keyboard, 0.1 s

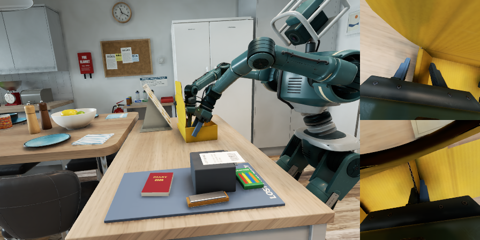R 36 310 1145, -10 100 0, -6 0 100, 2. L 46 280 925, -50 86 -8, -15 1 99, 50. Base. Camera 328, -1 23 97, 100 6 0

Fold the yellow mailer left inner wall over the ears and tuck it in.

R> x2 L> f5 s1 x35
